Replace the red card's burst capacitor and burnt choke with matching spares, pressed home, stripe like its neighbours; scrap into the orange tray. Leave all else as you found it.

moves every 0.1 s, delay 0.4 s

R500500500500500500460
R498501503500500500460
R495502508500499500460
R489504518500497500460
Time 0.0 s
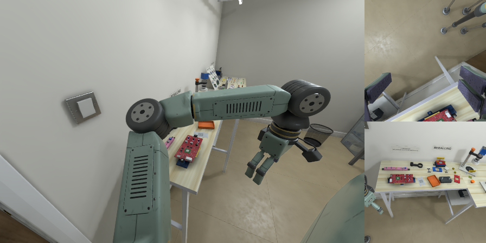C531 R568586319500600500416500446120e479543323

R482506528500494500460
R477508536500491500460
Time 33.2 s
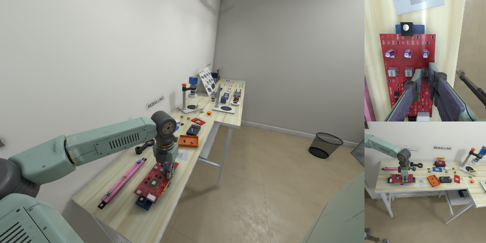C531 R485616340500600500591500458012e415556283

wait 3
R500500500500500500510
R500500500500500500505
hold
hold
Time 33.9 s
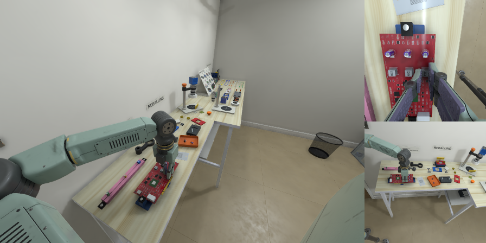C531 R485616340500600500591500458012e415556283

R500498500
R500492500
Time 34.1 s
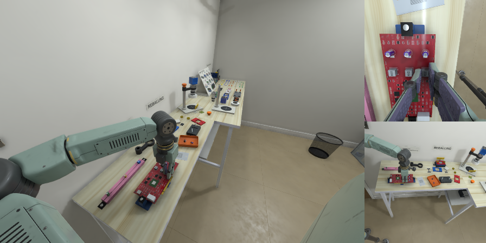C531 R485616340500600500591500458016e415556283

R500483500500500500528
R500474500
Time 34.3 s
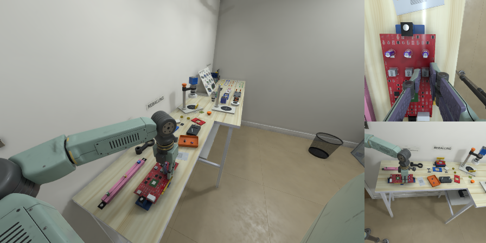C531 R485616340500600500591500458017e415556283

R500469500
R500472501
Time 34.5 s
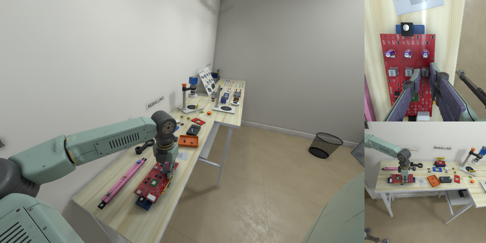C531 R485615340500600500591500458017e415555283

R500479500
R500486500
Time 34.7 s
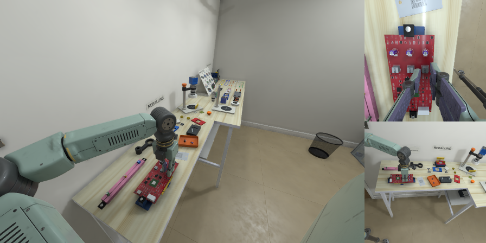C531 R485611340500600500591500458021e415554283

R500492500
hold
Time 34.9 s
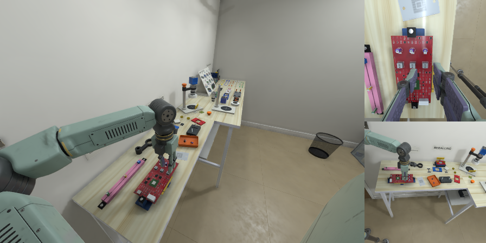C531 R485604340500600500591500458036e416551282

hold
R499500500
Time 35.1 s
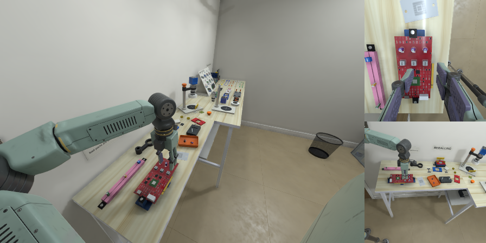C531 R485600340500600500591500458045e417549282

hold
R500500500
